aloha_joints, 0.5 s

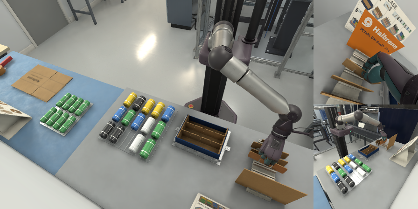R joints -6 76 60 75 73 -67 -80, 609 340 84, 0 1 -100, 98 -19 0, 0, tips 15 40 124, 22 53 124, 7 52 125, -10 43 56, -20 38 54. Torso joints 755. Base. Camera 1073 85 955, -55 -31 -78, -37 92 -11
[-0.111, 1.322, 1.052, 1.314, 1.265, -1.173, -1.388, 0.00, 0.015, 0.040, 0.124, 0.022, 0.053, 0.124, 0.007, 0.052, 0.125, -0.010, 0.043, 0.056, -0.020, 0.038, 0.054, 0.755, 0.000, 0.000, 0.000]

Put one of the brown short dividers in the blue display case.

[0.028, 1.188, 1.093, 1.454, 1.487, -1.593, -0.816, 0.00, 0.017, 0.062, 0.114, 0.021, 0.043, 0.120, 0.005, 0.039, 0.119, -0.010, 0.043, 0.056, -0.019, 0.038, 0.054, 0.755, 0.000, 0.000, 0.000]
